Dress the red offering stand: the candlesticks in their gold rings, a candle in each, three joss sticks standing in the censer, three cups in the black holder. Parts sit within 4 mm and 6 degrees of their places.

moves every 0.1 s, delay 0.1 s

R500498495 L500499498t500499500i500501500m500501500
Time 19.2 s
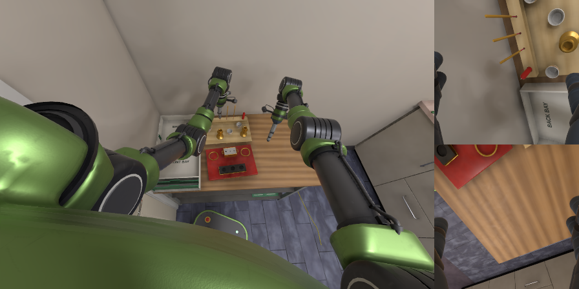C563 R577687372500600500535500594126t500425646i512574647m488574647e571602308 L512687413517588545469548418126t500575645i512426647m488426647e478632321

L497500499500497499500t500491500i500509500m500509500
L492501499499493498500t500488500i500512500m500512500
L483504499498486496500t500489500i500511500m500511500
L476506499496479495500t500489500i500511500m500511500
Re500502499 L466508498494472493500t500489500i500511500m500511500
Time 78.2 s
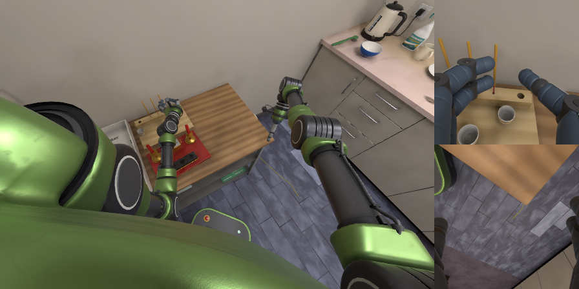C563 R577687372500600500535500594126t500425646i512574647m488574647e571601308 L432674409450524583585499552025t500522646i512479646m488479647e455657267

L465496537512496509500
L472497530509495508500
L481498521506495506500
L489498512
hold
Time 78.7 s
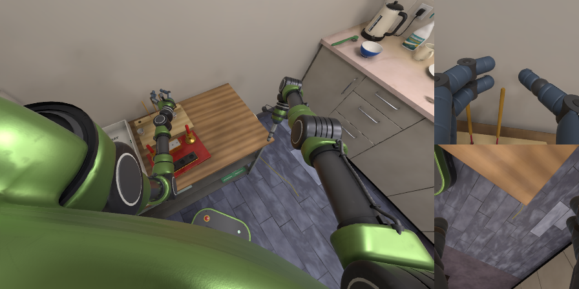C563 R577687372500600500535500594126t500425646i512574647m488574647e572601308 L418673423444504583583500556025t500522646i512479646m488479647e452654283

L499498501
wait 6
L501498498
hold
hold
hold
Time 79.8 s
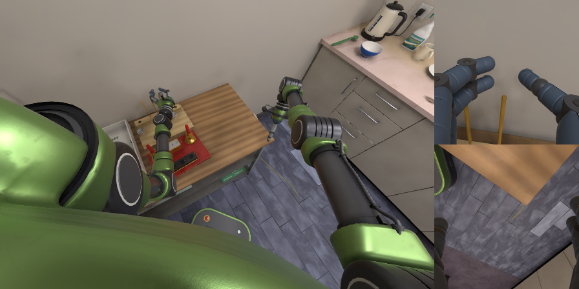C563 R577687372500600500535500594126t500425646i512574647m488574647e572601308 L417673425443502582582501557025t500522646i512479646m488479647e451654286

L501503499t500495500i500505500m500505500
L501508499t500493498i500505499m500506499
L501517499t500497500i500502500m500503500
L500522499t500494498i500504499m500505499
L500524498t500487495i500510497m500510496
L500523498t500499500i500501500m500502500
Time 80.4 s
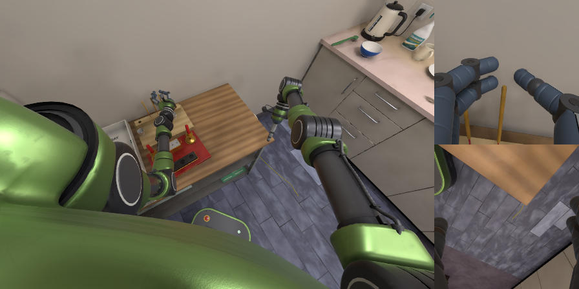C563 R577687372500600500535500594126t500425646i512574647m488574647e572601308 L417678425443502582582501557015t500516645i512483646m488484646e451653287

L500518498t500506502m500496501
L500512499i500495502
L500506499
hold
hold
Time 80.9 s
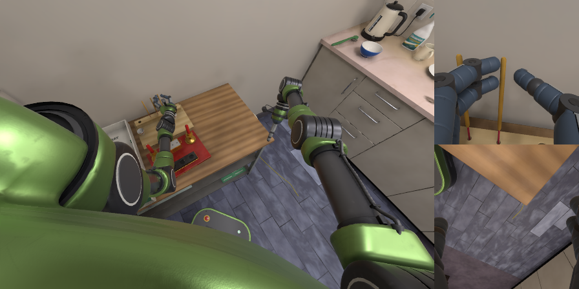C563 R577687372500600500535500594126t500425646i512574647m488574647e572601308 L417685425443502582582501557015t500517645i512484646m488484646e450653289

hold
hold
L501494498
L501488498
L501477498
L500470498
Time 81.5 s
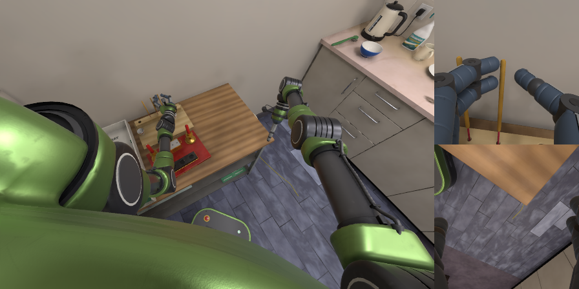C563 R577687372500600500535500594126t500425646i512574647m488574647e572601308 L417684425443503582582501557016t500517645i512484646m488484646e450653289

L499469499
L498473499500500499500
L496481500500499497500
L495488500499499497500
L496493500
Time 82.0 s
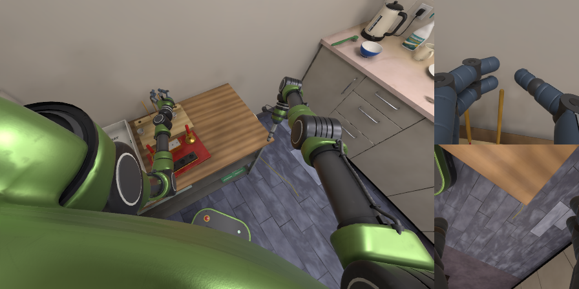C563 R577687372500600500535500594126t500425646i512574647m488574647e572601308 L416674425442504582582499558016t500517645i512484646m488484646e451654286

L498496499499500499500
L500497499
hold
hold
hold
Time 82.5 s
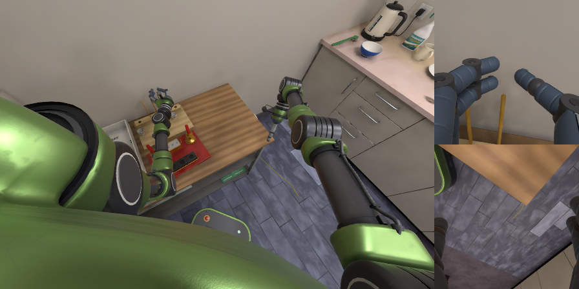C563 R577687372500600500535500594126t500425646i512574647m488574647e572601308 L415673425442506582582499558016t500517645i512484646m488484646e451654286

L501503499
L501509499
L501517499
L501523499
L500524499
L500523498
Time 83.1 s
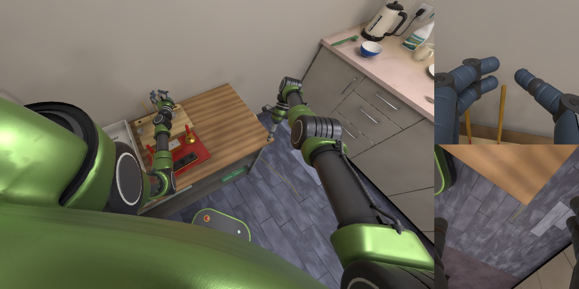C563 R577687372500600500535500594126t500425646i512574647m488574647e572601308 L416678426442506582582499558016t500517645i512484646m488484646e450653287

L500518498
L500512498
L500506498
hold
hold
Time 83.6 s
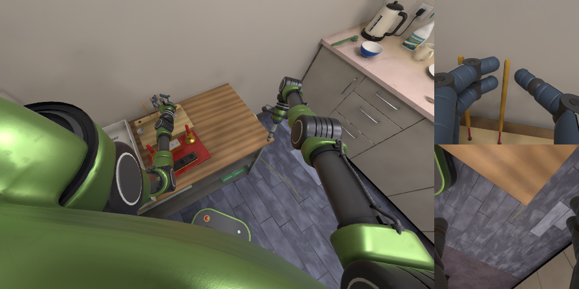C563 R577687372500600500535500594126t500425646i512574647m488574647e572601308 L416685425442506582582499558016t500517645i512484646m488484646e450653290

hold
hold
Lt500496500i500505500m500504500
hold
L501498499i500505500m500504500
Lt500496500i500505500m500504500
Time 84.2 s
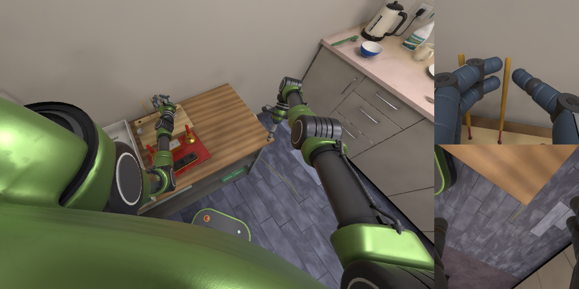C563 R577687372500600500535500594126t500425646i512574647m488574647e572601308 L416685425442506582582499558010t500514645i512488647m488487646e450653290

Li500505500m500504500
Lt500496500i500505500m500504500
Lt500501500i500501499m500504500
Li500500499m500504500
Lt500499500i500502499m500500499
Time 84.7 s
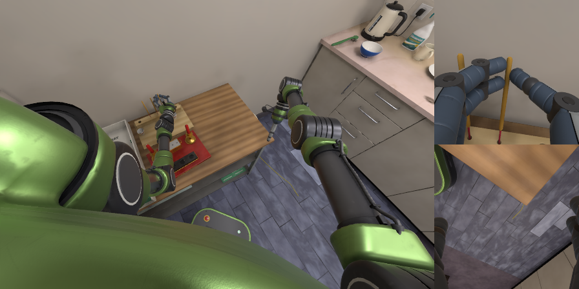C563 R577687372500600500535500594126t500425646i512574647m488574647e572601308 L416685426442506582582499558004t500512645i512492647m488492647e450652290

Lt500494498i500504499m500501499
Li500504499
Li500504499
Lm500502500
Lt500497499m500502499
hold
Li500504498
L500498499
L500493499
L500486499
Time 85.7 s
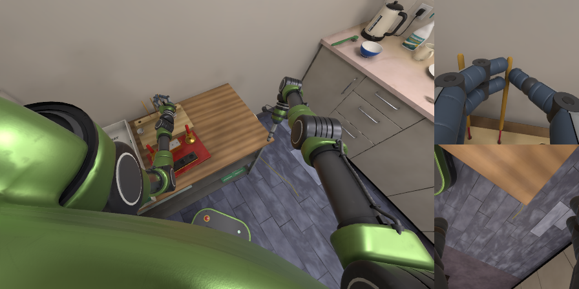C563 R577687372500600500535500594126t500425646i512574647m488574647e572601308 L416685425442506582582499558001t500511645i512493646m488492646e450653290

L500477499
L500471497501501500500
L504471489501503500500
L509472478500506500500i500501500
L516472464500510500500m500501500
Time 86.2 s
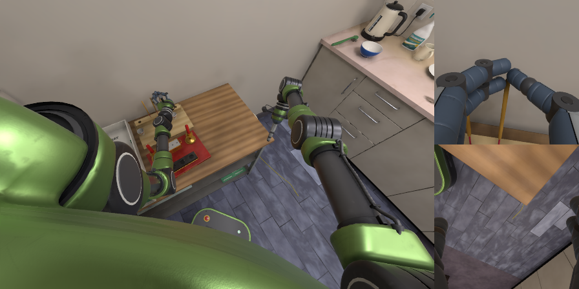C563 R577687372500600500535500594126t500425646i512574647m488574647e571601308 L416679425443505582582499557000t500509644i512496645m488493646e450653286

L521471452500514500500
L524472442501517501500t500498501i500500501m500502501
L525475437501519501500m500502501
L526480435501521501500t500498501i500500501m500502501
L526484435501522501500t500499500i500502500m500501500
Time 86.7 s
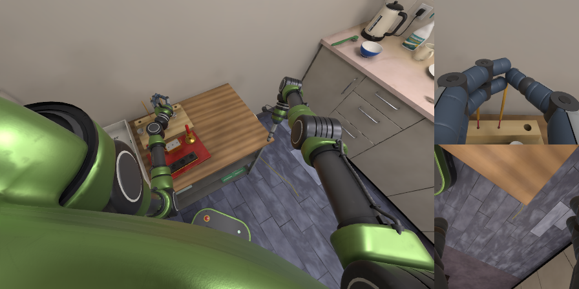C563 R577687372500600500535500594126t500425646i512574647m488574647e572601308 L424667407460505591591499540000t500507645i512496646m488495646e455657266

L526490436502523501500t500497499i500504499m500503499
L519494452502517500500t500496498
Lt500497499
L505499489501504500500i500502499
hold
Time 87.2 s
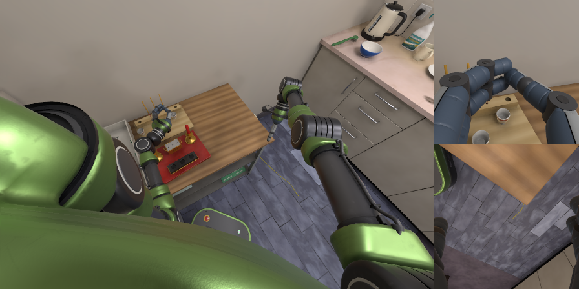C563 R577687372500600500535500594126t500425646i512574647m488574647e571601309 L433663386484504599599499516000t500506645i512497646m488496646e462656250

hold
L500499499
hold
hold
hold
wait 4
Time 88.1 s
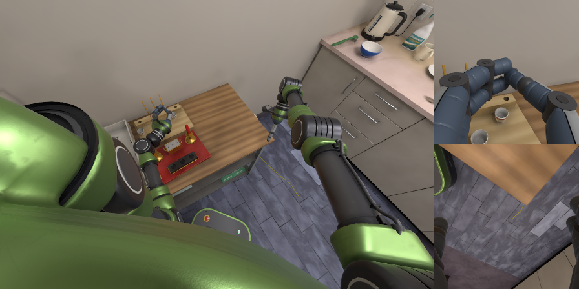C563 R577687372500600500535500594126t500425646i512574647m488574647e572601309 L434663385486504599599499515000t500506645i512497646m488496646e462656250

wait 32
L499497503500498500500t500498499i500501499m500501499
L496495510500496500500t500502500i500497500m500497500
L490496524500492500500t500508500i500491500m500491500
L484500538500488499500t500511500i500488500m500489500
L479505550500484499500
L476511557499481499500
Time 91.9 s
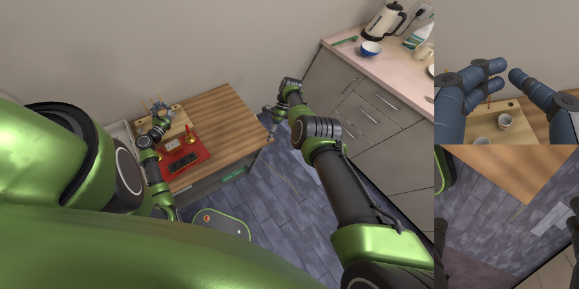C563 R577687372500600500535500594126t500425646i512574647m488574647e571601309 L431662392478504598598499522006t500512645i512490646m488489646e459657254

L474515560499480500500
L475518560499479500500
L477518555499480500500
L480518547499483500500
L485514535498487500500
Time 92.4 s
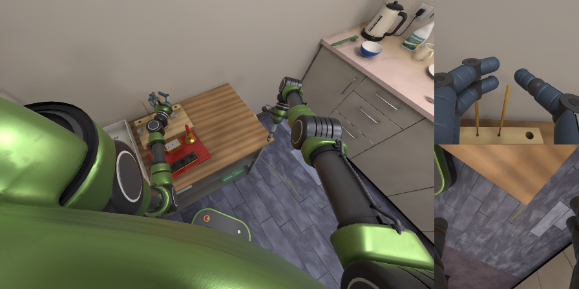C563 R577687372500600500535500594126t500425646i512574647m488574647e572601308 L420669415453504588588498547016t500517645i512484646m488484646e453656274

L490510524498491499500
L494505513
L498502505500498500500
hold
hold
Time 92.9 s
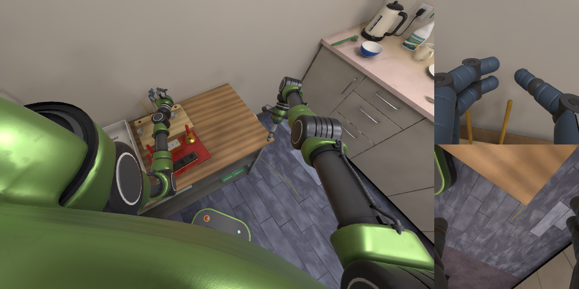C563 R577687372500600500535500594126t500425646i512574647m488574647e572601308 L415673425442506582582499558016t500517645i512484646m488484646e451654286

hold
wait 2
L504499498500500501500
L507501498501500503500
L508505498501500505500
L506510498501500505500
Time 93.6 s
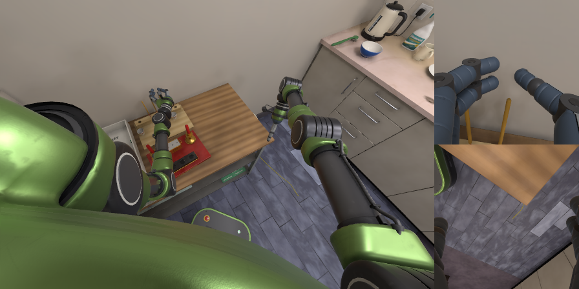C563 R577687372500600500535500594126t500425646i512574647m488574647e572601308 L416673426442505582582500558016t500517645i512484646m488484646e451654286

L504516498
L502521498
L501524498
L500522498
L500517498
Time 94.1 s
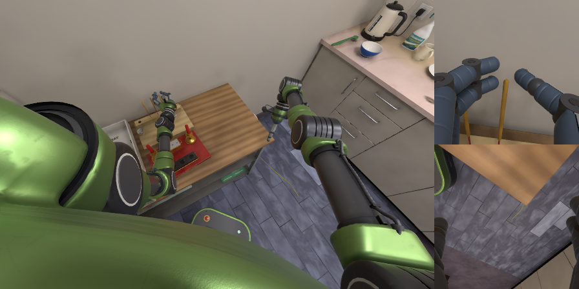C563 R577687372500600500535500594126t500425646i512574647m488574647e572601308 L418680425442502582582503558016t500517645i512484646m488484646e451653288

L500512498
hold
hold
hold
hold
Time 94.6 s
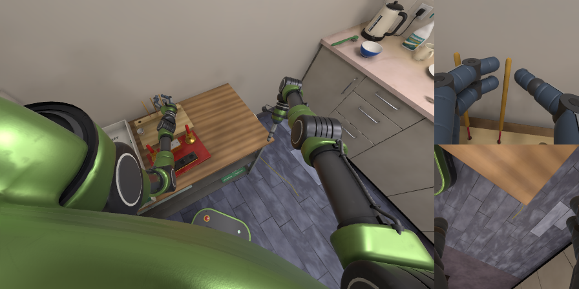C563 R577687372500600500535500594126t500425646i512574647m488574647e572601308 L418686425442502582582503558016t500517645i512484646m488484646e450653290

Lt500497500i500503500m500503500
Lt500496500i500504500m500504500
Lt500496500
Lt500496500i500504500m500504500
Lt500496500i500504500m500504500
Lt500496500i500504500m500504500
Lt500496500i500504500m500504500
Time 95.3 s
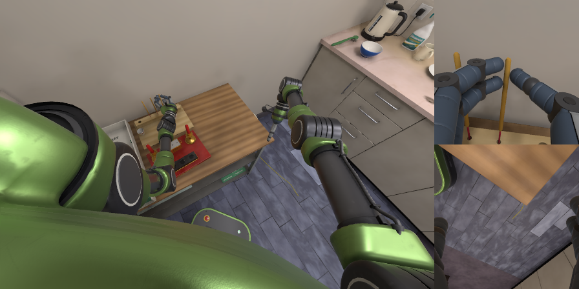C563 R577687372500600500535500594126t500425646i512574647m488574647e572601308 L418686425442502582582503558005t500512645i512489646m488489646e450653290

Lt500499500i500501500m500501500
Lt500496498i500502499m500503499
Lm500503498
Lt500495498i500504498m500505498
hold
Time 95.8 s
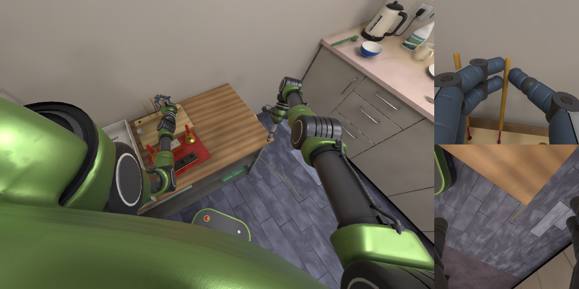C563 R577687372500600500535500594126t500425646i512574647m488574647e572601308 L418686425442502582582503558002t500510645i512490647m488490647e450653290

hold
L501493499
L501486499
L502478499
L503474497
L508473490500503500500
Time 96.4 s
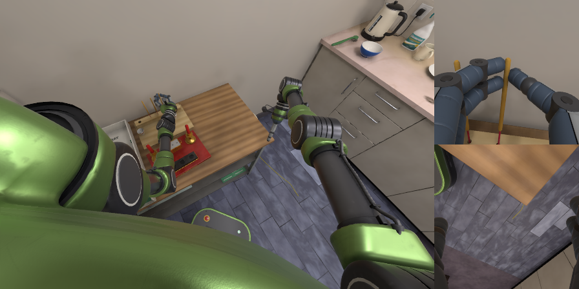C563 R577687372500600500535500594126t500425646i512574647m488574647e572601308 L418682425442502582582503558002t500510645i512490646m488491647e451653289

L515476481500507500500
L524478468501512500500
L530480456501515500500
L533482446500518500500
L533483441500520500500
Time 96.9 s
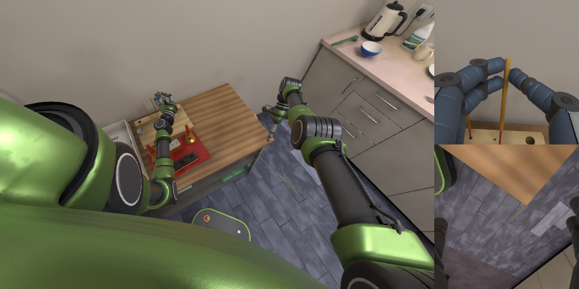C563 R577687372500600500535500594126t500425646i512574647m488574647e572601308 L425673417451502587587502549002t500510645i512490646m488491647e453656276

L530485437500522500500
L527486435500523500500
L523488433500523500500
L519489432500523500500
L515492431500523499500
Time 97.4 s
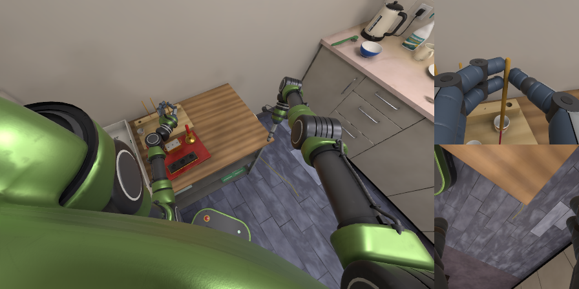C563 R577687372500600500535500594126t500425646i512574647m488574647e572601309 L437668393479503598598502521002t500510645i512490646m488491647e459656253

L512495431500523499500
L510499437500521499500
L509502445501518500500
L508503459501513500500
L507503472501509499500
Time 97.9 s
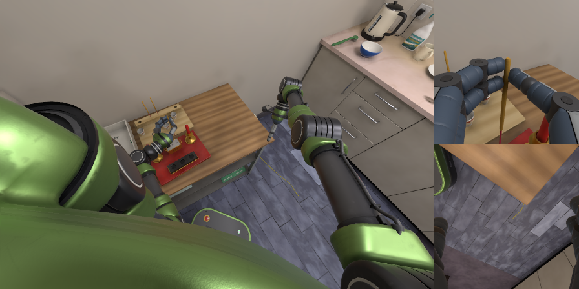C563 R577687372500600500535500594126t500425646i512574647m488574647e571600309 L443667368509504600600502491002t500510645i512490646m488491647e469654243

L504501484
hold
hold
L500499499500501500500
L500499499
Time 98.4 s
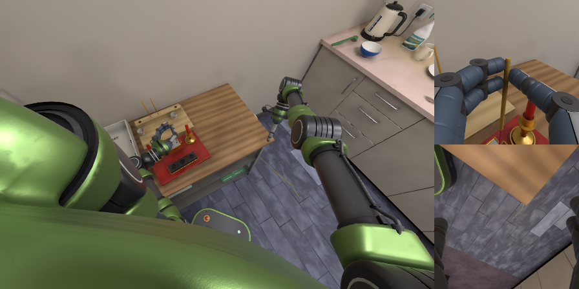C563 R577687372500600500535500594126t500425646i512574647m488574647e571600309 L445668361516504599599501484002t500510645i512490646m488491647e472653242

hold
hold
L500500499500500501500
L499502499
L499505499
L499509498500500501500
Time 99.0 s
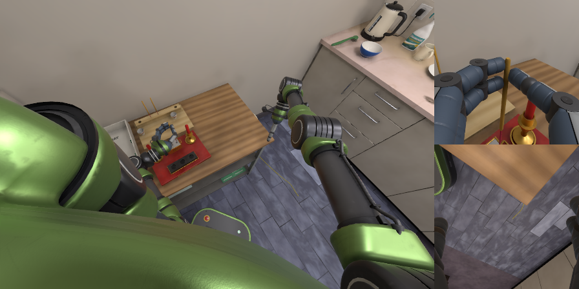C563 R577687372500600500535500594126t500425646i512574647m488574647e571601309 L445668361517504598599502483002t500510645i512490646m488491647e472653243

L499514499
L498518499
L498519499
L497518499
L497514499
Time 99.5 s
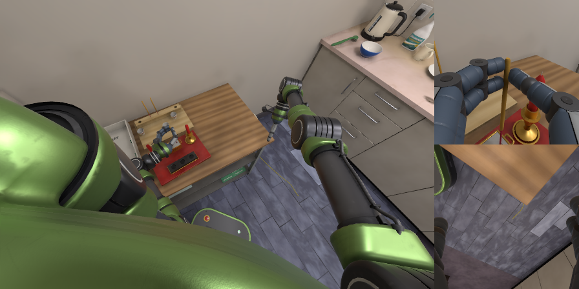C563 R577687372500600500535500594126t500425646i512574647m488574647e571601309 L444674361517504598598502483002t500510645i512490646m488491647e472654244

L498510500
hold
L500502499
hold
hold
hold
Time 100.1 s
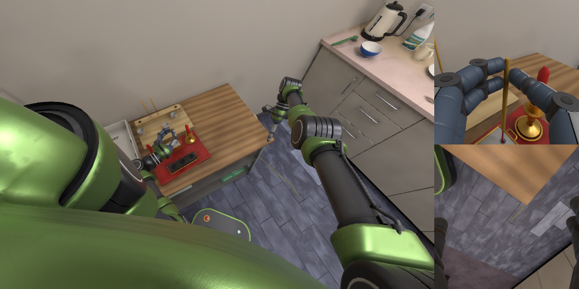C563 R577687372500600500535500594126t500425646i512574647m488574647e571601309 L443678361517504598598502483002t500510645i512490646m488491647e471654245

hold
hold
L499500499
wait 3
Lt500497499i500503499
Lt500499500i500501500m500501500
Lt500501500i500499500m500499500
Lt500502500i500498500m500498500
Lt500503500i500497500m500496500
Lt500504500i500496500m500495500
Lt500505500i500496500m500495500
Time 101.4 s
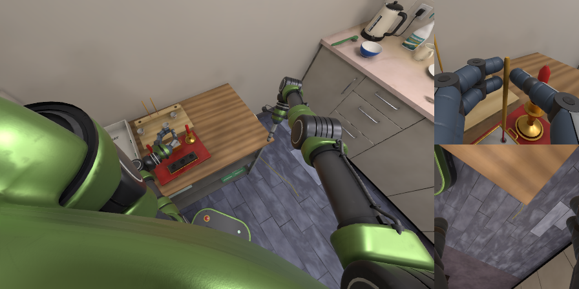C563 R577687372500600500535500594126t500425646i512574647m488574647e571600309 L443678361517504598598502483008t500513645i512488647m488488647e471654245

hold
hold
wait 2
L500498498
L500496497
L499492494
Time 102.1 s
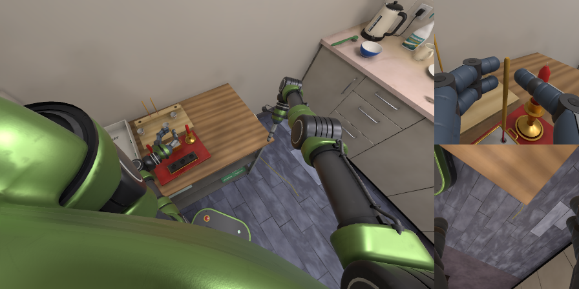C563 R577687372500600500535500594126t500425646i512574647m488574647e572600309 L443678361517504598598502483016t500517645i512484647m488484647e471654245

L499487491
L497480488
L494475488500499500500
L485472499501498499500
L477472514501496499500
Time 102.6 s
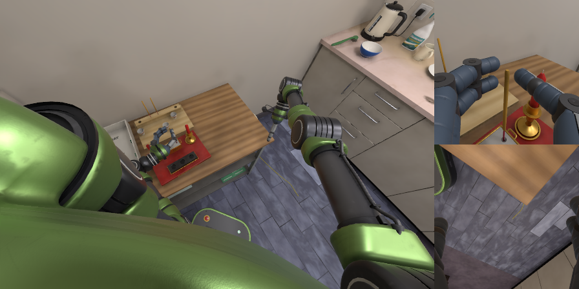C563 R577687372500600500535500594126t500425646i512574647m488574647e571601309 L442671357517505599599502483016t500517645i512484647m488484647e473653244

L467476531501495499500
L461482542501494499500
L458490549501494499500
L456495552501493499500
L456499553500493500500
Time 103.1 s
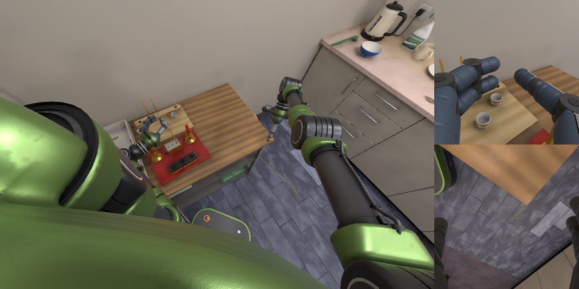C563 R577687372500600500535500594126t500425646i512574647m488574647e572600309 L428664371510503599600501490016t500517645i512484647m488484647e465656253

L456503552500492500500
L457507552500492500500
L457510551500492500500
L457513551500493500500
L458514550500493500500
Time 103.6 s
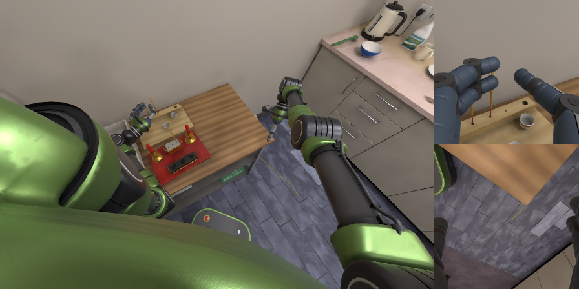C563 R577687372500600500535500594126t500425646i512574647m488574647e572601309 L410667393500503600600501500016t500517645i512484647m488484647e449656270

L462515546500493500500
L468514539500494500500
L477510529
L485506519500497500500
L492503510
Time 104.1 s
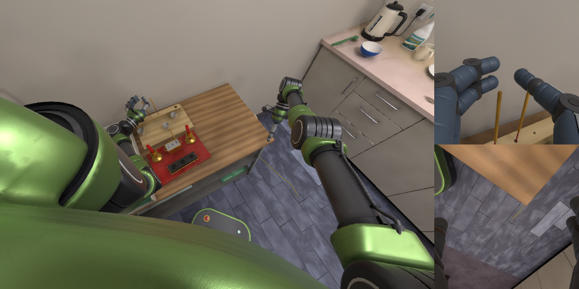C563 R577687372500600500535500594126t500425646i512574647m488574647e572601308 L396672410492502600600500508016t500517645i512484647m488484647e436652286

hold
hold
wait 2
L501503499499500501500
L502509499
L502517499
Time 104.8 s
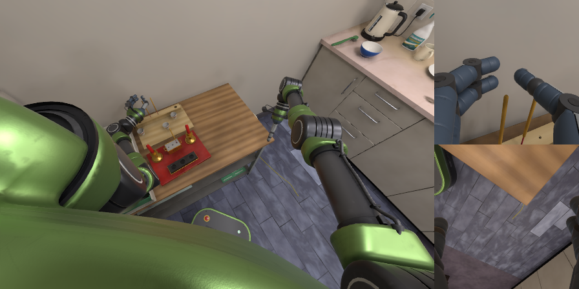C563 R577687372500600500535500594126t500425646i512574647m488574647e572601308 L394673412491502600600501509016t500517645i512484647m488484647e434650289

L501523499
L501525499
L500523499
L500517499
L501512499
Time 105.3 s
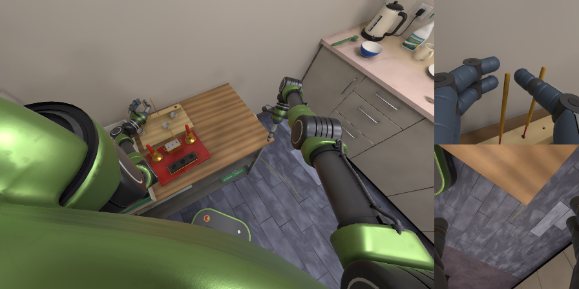C563 R577687372500600500535500594126t500425646i512574647m488574647e572601308 L394682412491503600600501509016t500517645i512484647m488484647e432649292

L501506498
hold
hold
L500499499
hold
hold
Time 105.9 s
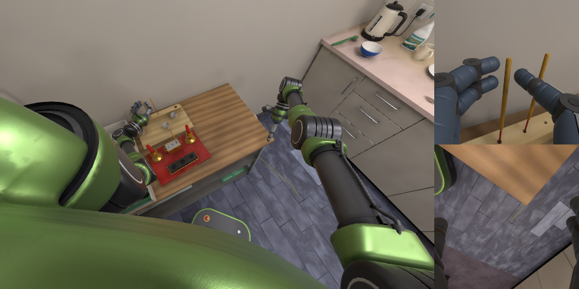C563 R577687372500600500535500594126t500425646i512574647m488574647e572601308 L394686412491503600600501509016t500517645i512484647m488484647e431648293

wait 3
L501498498
hold
hold
L501498499
hold
hold
Lt500495500i500505500m500506500
hold
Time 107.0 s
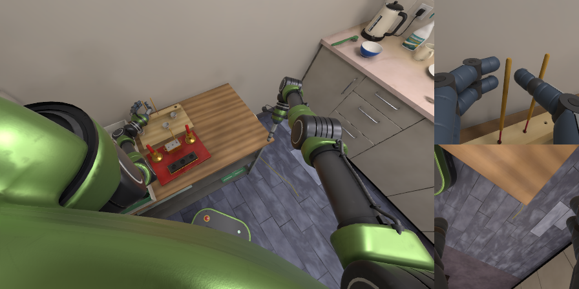C563 R577687372500600500535500594126t500425646i512574647m488574647e572601308 L395686412491503600600501509016t500517645i512484647m488484647e431648293

Lt500495500i500505500m500506500
Lt500495500i500505500m500506500
Lt500495500i500505500m500506500
Lt500499500i500506500m500501500
Lt500497499i500502499m500503498
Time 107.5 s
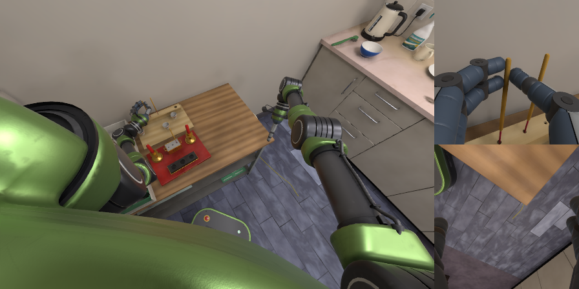C563 R577687372500600500535500594126t500425646i512574647m488574647e572601308 L395686412491503600600501509003t500511646i512491647m488491648e431648293

Lt500494497i500503498m500505497
hold
Li500504498m500505498
hold
hold
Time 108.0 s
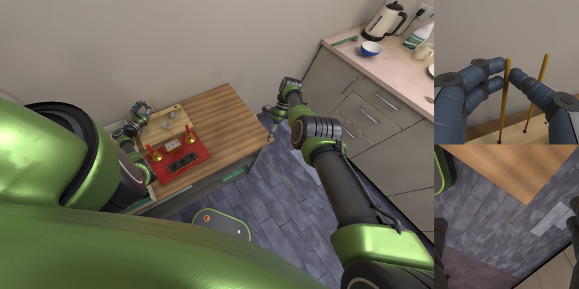C563 R577687372500600500535500594126t500425646i512574647m488574647e572601308 L395686412491503600600501509002t500510645i512491647m488491647e431648293

L501492498
L501486498
L501478498
L502474497
L507473490500501500500
L514474481500503501500
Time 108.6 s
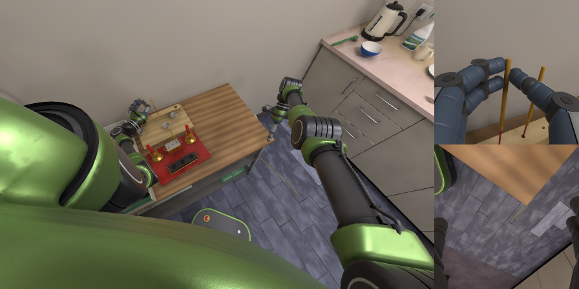C563 R577687372500600500535500594126t500425646i512574647m488574647e572601308 L395680412491503600600501509002t500510645i512491647m488491647e433649291

L523476467499505501500
L530476457499507501500
L536477449499508500500
L539478446499509500500
L541481444499509500500
